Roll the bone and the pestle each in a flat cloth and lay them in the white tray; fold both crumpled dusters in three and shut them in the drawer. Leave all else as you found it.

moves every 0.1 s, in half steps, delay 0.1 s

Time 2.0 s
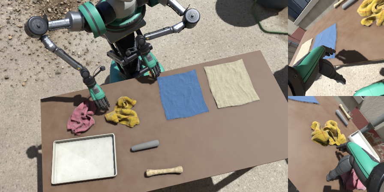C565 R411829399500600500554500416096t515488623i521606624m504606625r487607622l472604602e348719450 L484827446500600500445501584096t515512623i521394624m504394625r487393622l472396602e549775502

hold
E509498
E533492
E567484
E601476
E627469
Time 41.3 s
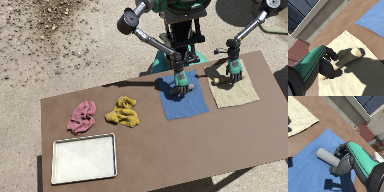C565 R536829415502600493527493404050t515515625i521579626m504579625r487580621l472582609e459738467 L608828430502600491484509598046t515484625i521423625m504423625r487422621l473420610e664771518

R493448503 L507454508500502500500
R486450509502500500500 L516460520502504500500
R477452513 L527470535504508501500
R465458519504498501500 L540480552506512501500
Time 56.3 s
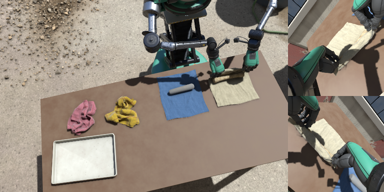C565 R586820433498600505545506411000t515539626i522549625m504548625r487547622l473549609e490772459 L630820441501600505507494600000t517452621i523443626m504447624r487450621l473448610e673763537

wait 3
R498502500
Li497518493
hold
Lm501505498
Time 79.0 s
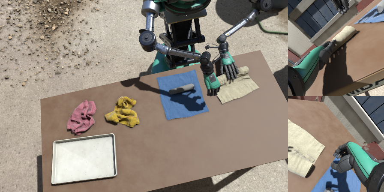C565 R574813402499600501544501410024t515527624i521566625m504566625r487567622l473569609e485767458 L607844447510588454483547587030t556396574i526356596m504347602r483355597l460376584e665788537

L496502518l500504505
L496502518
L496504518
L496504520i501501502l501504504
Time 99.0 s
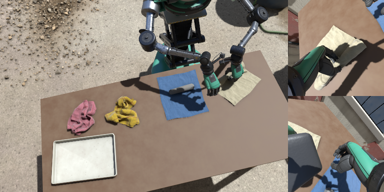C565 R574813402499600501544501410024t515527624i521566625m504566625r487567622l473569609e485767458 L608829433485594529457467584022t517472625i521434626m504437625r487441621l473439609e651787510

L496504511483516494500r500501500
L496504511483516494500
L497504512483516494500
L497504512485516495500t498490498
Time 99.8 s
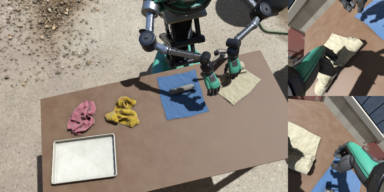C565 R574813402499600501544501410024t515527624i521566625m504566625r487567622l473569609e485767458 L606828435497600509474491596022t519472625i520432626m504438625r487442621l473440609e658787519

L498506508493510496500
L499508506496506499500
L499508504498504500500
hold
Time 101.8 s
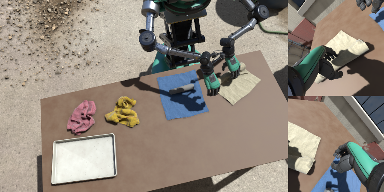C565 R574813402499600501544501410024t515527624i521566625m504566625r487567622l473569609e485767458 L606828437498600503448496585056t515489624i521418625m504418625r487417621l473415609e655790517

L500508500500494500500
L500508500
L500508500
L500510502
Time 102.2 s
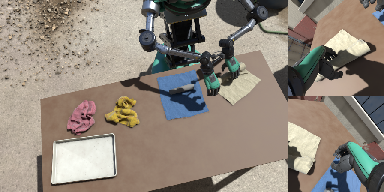C565 R574813402499600501544501410024t515527624i521566625m504566625r487567622l473569609e485767458 L607830437498600503445496583056t515489624i521418625m504418625r487417621l473415609e654791517

L500510502
L500508500
L500504500
L500502500
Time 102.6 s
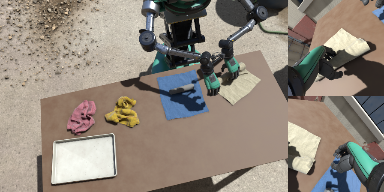C565 R574813402499600501544501410024t515527624i521566625m504566625r487567622l473569609e485767458 L606832437498600503445496584056t515489624i521418625m504418625r487417621l473415609e654792517

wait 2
Lt500494500i500506500m500506500r500506500l500506500
Lt500488500i500511500m500511500r500511500l500511500
Lt500488500i500512500m500512500r500512500l500512500
Lt500489500i500512500m500512500r500512500l500512500
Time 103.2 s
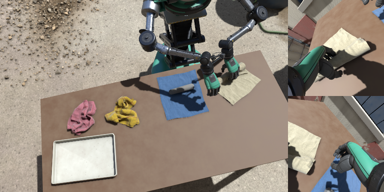C565 R574813402499600501544501410024t515527624i521566625m504566625r487567622l473569609e485767458 L606832437498600503445496584045t515484624i521423625m504423625r487423621l473421609e654792517

Lt500490500i500512500m500512500r500512500l500512500
Lt500490500i500505500m500505500r500505500l500505500
Lt500501500i500506500m500506500r500505500l500504500
Lt501489497i500507498m500505498r500507500l500506500
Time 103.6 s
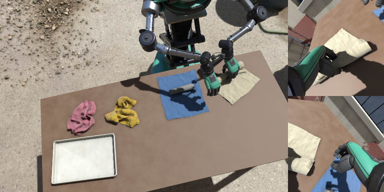C565 R574813402499600501544501410024t515527624i521566625m504566625r487567622l473569609e485767458 L606832437498600503445496584027t515476625i521434626m504434626r487436622l472435609e654792517

Lt502479494i499512496m500508497r501508500
Lt502470491i499515495m501508496
Lm501508497r501506498l500502500
Lr501507497
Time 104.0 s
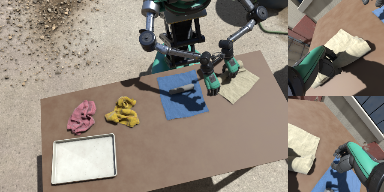C565 R574813402499600501544501410024t515527624i521566625m504566625r487567622l473569609e485767458 L606832437498600503445496584026t516477625i521436626m504437626r487439623l472441609e654792517

hold
Lr500506498
hold
hold
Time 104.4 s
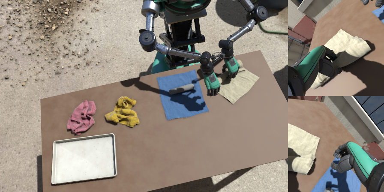C565 R574813402499600501544501410024t515527624i521566625m504566625r487567622l473569609e485767458 L606832437498600503445496584025t516477625i521436626m504437625r487440623l472442609e654792517

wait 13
L500498502497502497500
L499496506493506494500
L498492508489508494500
L496490509487510493500
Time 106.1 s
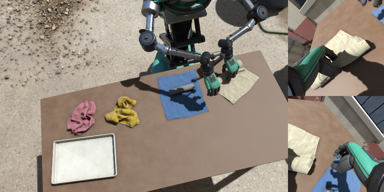C565 R574813402499600501544501410024t515527624i521566625m504566625r487567622l473569609e485767458 L606832437501600500447500585025t517477625i521436626m504437625r487440623l472442609e654792518

L496492509483512492500
L496494509483512492500
L496494509483512492500
L494494511483512492500
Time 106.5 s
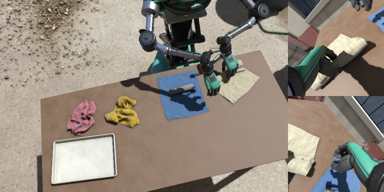C565 R574813402499600501544501410024t515527624i521566625m504566625r487567622l473569609e485767458 L606830438506599489454512588025t517477625i521436626m504437625r487440623l472442609e657791522

L494496511481514492500e516492522
L496496511481514494500t500472491r501505498e518490522
L496498511483512494500
L496500511483512494500
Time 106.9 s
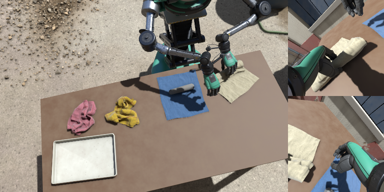C565 R574813402499600501544501410024t515527624i521566625m504566625r487567622l473569609e485767458 L605830440509597476464526590025t518476625i521436626m504437625r487441622l472442609e660790526

L496498509481512492500
L497500512481512492500
L497500514481510494500
L497502516480508496500
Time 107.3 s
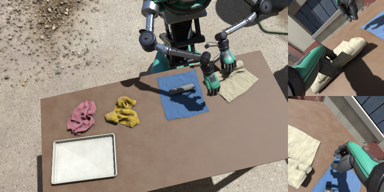C565 R574813402499600501544501410024t515527624i521566625m504566625r487567622l473569609e485768458 L605829441512592463473539588025t518476625i521436626m504437625r487441622l472442609e662790530

L495502513480508496500
L497504514478508495500
L497504514478508495500
L499504514480508496500
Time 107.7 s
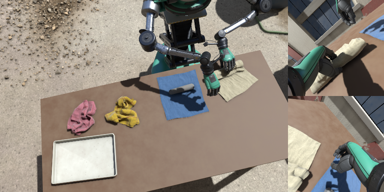C565 R574813402499600501544501410024t515527624i521566625m504566625r487567622l473569609e485768458 L604830444512585449479552583025t518476625i521436626m504437625r487441622l472442609e663790536

L499502512484506497500
L498500508488504497500
L499502504494502499500
L500502502
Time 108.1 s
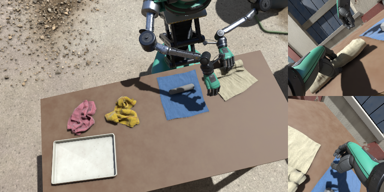C565 R574813402499600501544501410024t515527624i521566625m504566625r487567622l473569609e485768458 L603830445513579441484561578025t518476625i521436626m504437625r487441622l472442609e664790539

hold
hold
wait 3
L500498500500498500500
L500500500500496498500
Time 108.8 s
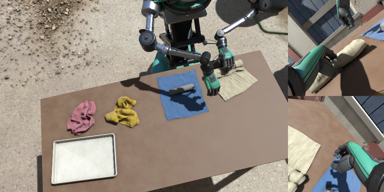C565 R574813402499600501544501410024t515527624i521566625m504566625r487567622l473569609e485768458 L604830446513579441484561578025t518476625i521436626m504437625r487441622l472442609e664790540

L498500498500490498500
L499502496503484497500
L497502495507480495500e476522470
L499504496509480496500
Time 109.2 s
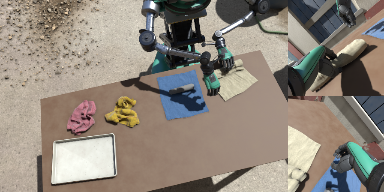C565 R574813402499600501544501410024t515527624i521566625m504566625r487567622l473569609e485768458 L604831445519580443479560577025t518476625i521436626m504437625r487440622l472442609e662793538

L499502494513484499500
L501502494516488501500m500508497
L502502492519492506500
L504500491521496509500
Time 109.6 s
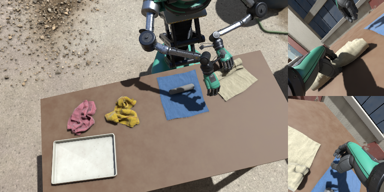C565 R574813402499600501544501410024t515527624i521566625m504566625r487567622l473569609e485767458 L604831444525585453471553580024t518476625i521436626m504437625r487441622l472442609e658796532

L506500491522498511500
L506500491524500513500
L506500491524500513500
L506500491524500513500t499475493i500514496m501507498r501504498
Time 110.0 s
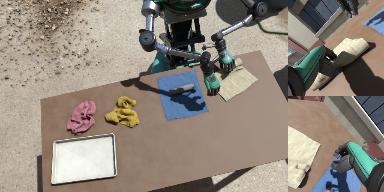C565 R574813402499600501544501410024t515527624i521566625m504566625r487567622l473569609e485767458 L604832443517593468467536587024t518476625i521436626m504437625r487441622l472442609e658795530

L504500491524500513500t498479495i500512497m501506498r501504499
L504500491524500513500e502486482
L504500491522500511500m500506498r500503499l500501500
L504502491522500511500r500504499
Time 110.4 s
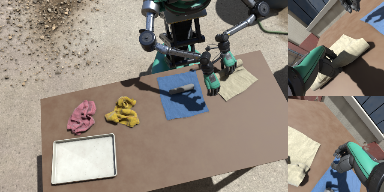C565 R574813402499600501544501410024t515527624i521566625m504566625r487567622l473569609e485767458 L605832442509598484464518591025t518476625i521436626m504437626r488440622l472442609e659793527

L504502491524500513500
L504500491524500513500t498479495
L506500491524500513500t498480495
L506500491522500511500
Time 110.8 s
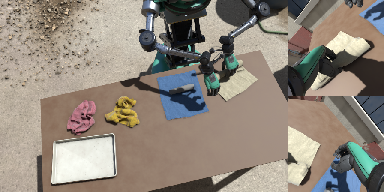C565 R574813402499600501544501410024t515527624i521566625m504566625r487567622l473569609e485767458 L606832441500600500463500593025t518477625i521436626m504438626r487441623l472443609e658791524

L506500493522500511500i499511497
L504500493524500513500
L504500491524500513500
L504500491524500513500t498480495i500511497
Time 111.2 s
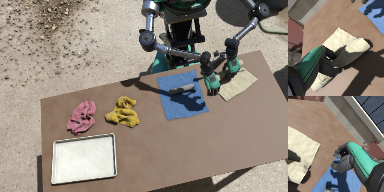C565 R574813402499600501544501410024t515527624i521566625m504566625r487567622l473569609e485767458 L606832440491598517464481592025t518477625i520436626m504438626r487441623l472443609e657790521

L504500491522500511500
L506502493522500511500
L506502493522500511500
L506502491524498513500
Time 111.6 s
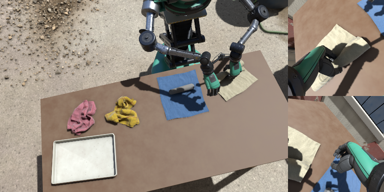C565 R574813402499600501544501410024t515527624i521566625m504566625r487567622l473569609e485767458 L607832439483593532467464587025t518477625i521436626m504438626r487441623l472443609e654790516

L504502491524500513500t498481495
L504500491524500513500
L504500493522500511500
L504500493522500511500
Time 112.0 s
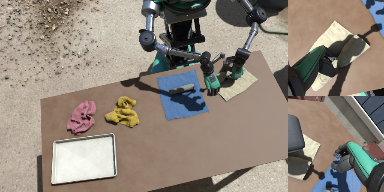C565 R574813402499600501544501410024t515527624i521566625m504566625r487567622l473569609e485767458 L607832438474584547471447579025t518477625i521436626m504438626r487441623l472443609e651789511

L504498493522500511500
L503500495524500511500
L503500495520500510500
L505502495518500510500
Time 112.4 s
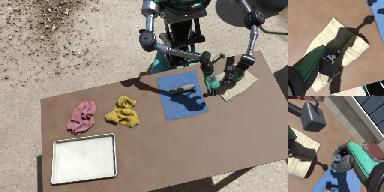C565 R574813402499600501544501410024t515527624i521566625m504566625r487567622l473569609e485767458 L608831437468574560476433570025t518477625i521436626m504438626r487441622l472443609e646788506

L503502497513500507500t499478495r500504498
L502504498509500504500t499476494i500512496m500505498
Lt499475493i500513496m500506498
Lr501503499
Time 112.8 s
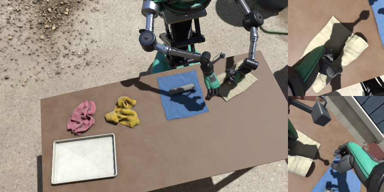C565 R574813402499600501544501410024t515527624i521566625m504566625r487567622l473569609e485767458 L608831436465567565479426564024t518477625i521437626m504439625r487442622l472443609e643787502

hold
Li499512496
Lt498476494
Lm501505498
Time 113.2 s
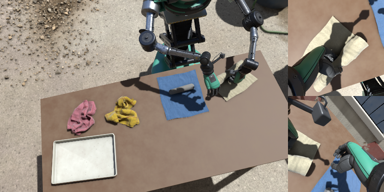C565 R574813402499600501544501410024t515527624i521566625m504566625r487567622l473569609e485767458 L608831436465567566479426564024t518477625i521437626m504439626r487442622l472443609e643787502

L500502502t498483496i500506498m500500499r500497500l500495501
Lt497497498i500493499m500493499r500488500l499486501
L500500502t497509499i500488500m500480500r500483500l500477500
L502498500t497511499i500486500r500481500l501481499
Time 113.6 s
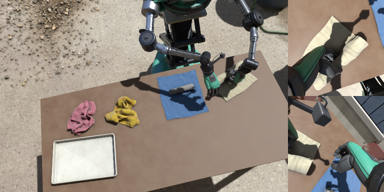C565 R574813402499600501544501410024t515527624i521566625m504566625r487567622l473569609e485767458 L608831436465567566479426564027t517477625i521433625m504437624r487435622l471433610e643787502

L502498498t498511500i500487500m500480501r500486500l501488499
L502500498t499505500m500481501r500488499l501495499
L502502498t500501500i500494500m500482501r500490499
L502502498i500495500m500483501
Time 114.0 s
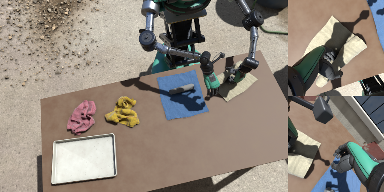C565 R574813403499600501544501410024t515527624i521566625m504566625r487567622l473569609e485767458 L608829436465567565479426564051t515488624i521420625m504425624r488420621l472417609e643786502

L502502498m500484501r500494500
L502502498m500485501
L502502498m500486501r500497501
L502502498500500500500i500502500
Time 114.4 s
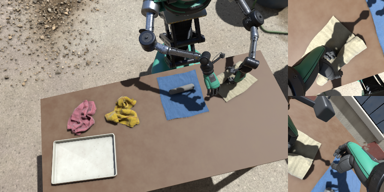C565 R574813403499600501544501410024t515527624i521566625m504566625r487567622l473569609e485767458 L608828436465567565479426564056t515488624i521416625m504418625r488415621l473417609e643786502

L502500500497500497500r500500501
L502500500493498494500m499491500r500501500e514496509
L500500502486496491500i500501500r500504500
L500500502478494487500m499495500r500504500
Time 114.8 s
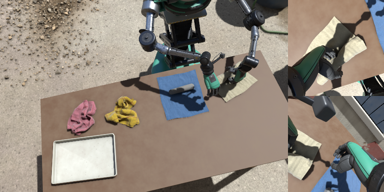C565 R574813402499600501544501410024t515527624i521566625m504566625r487567622l473569609e485768458 L608827436467570563476429566057t515488624i521418625m504413625r488414622l473417609e644786502

L499500504475494482500m500498501
L499500504473494482500m500500501
L499500506471494482500m500503501
L499500506471494482500m500507500
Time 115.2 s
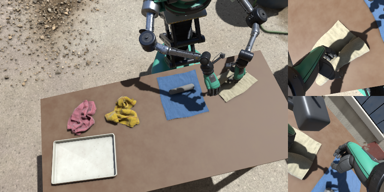C565 R574813402499600501544501410024t515527624i521566625m504566625r487567622l473569609e485767458 L608828436473584548466445576058t515488624i521418625m504411626r488418622l473417609e649786507

L497498505471494482500m500507499
L497500505471494482500
L497500505471494482500
L497500505473494482500
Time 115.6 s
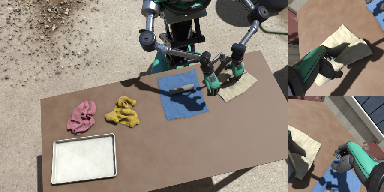C565 R574813402499600501544501410024t515527624i521566625m504566625r487567622l473569609e485767458 L608828436484594529457467584054t515488624i521419625m504418625r488418622l473417609e653788513

L497500505473494482500
L497500505471496482500
L496502507471498483500
L495500505469500483500
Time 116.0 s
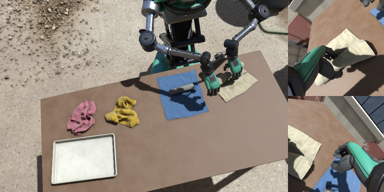C565 R574813402499600501544501410024t515527624i521566625m504566625r487567622l473569609e485767458 L608829436496600509451490586054t515488624i521419625m504418625r488418622l473417609e655789517

L497502505471500483500
L497502505471500483500e507502516
L497502505471500483500
L497502505469500483500
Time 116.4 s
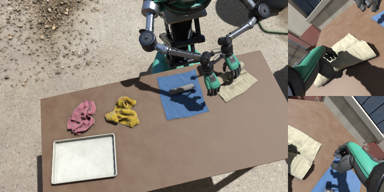C565 R574813402499600501544501410024t515527624i521566625m504566625r487567622l473569609e485767458 L608829436507599488451514586054t515488624i521419625m504418625r488418622l473417609e657790520

L497504505471500483500
L497502505473500484500
L497504505478500487500
L497506503482500490500
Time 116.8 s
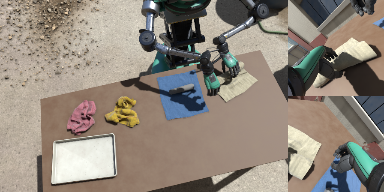C565 R574813402499600501544501410024t515527624i521566625m504566625r487567622l473569609e485767458 L608829437518593469454536581054t515488624i521419625m504418625r488418622l473417609e657792523

L500508502489502494500
L500506500495500497500
hold
hold
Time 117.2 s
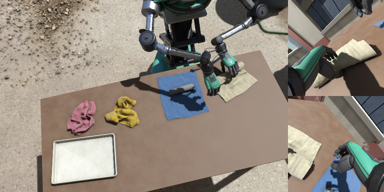C565 R574813402499600501544501410024t515527624i521566625m504566625r487567622l473569609e485767458 L608830437522590462456544578054t515488624i521419625m504418625r488418622l473417609e656793524

L500500502
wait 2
L500502500t500495500i500505500m500505500r500505500l500506500
L500504500t500490500i500511500m500510500r500511500l500511500
L500506500t500489500i500512500m500512500r500512500l500512500
